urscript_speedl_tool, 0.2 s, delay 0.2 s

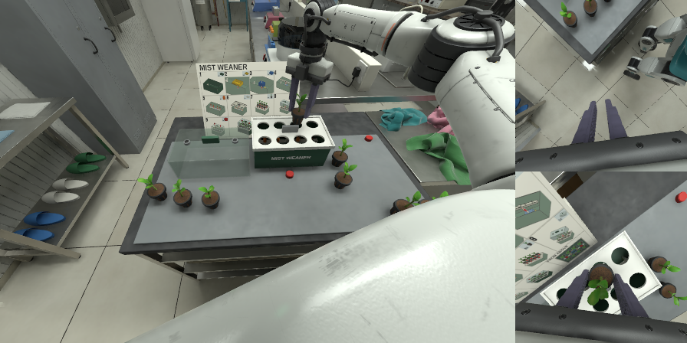R 151 350 561, 0 100 0, 74 0 -67, 55. L -425 239 8, 0 100 0, 83 1 -56, 20. Base. Head -23 52. Camera 530, 0 78 62, 100 0 0

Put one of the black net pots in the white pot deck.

speedl(in_tool([-0.001, 0.000, 0.070, 0.00, 0.00, 0.00]), a=5) # right
rq_move(149) # right
speedl(in_tool([0.000, 0.000, 0.000, 0.00, 0.00, 0.00]), a=5) # left
rq_move(216) # left
set_base([0.000, 0.000, 0.00])
set_head([0.00, 0.00])
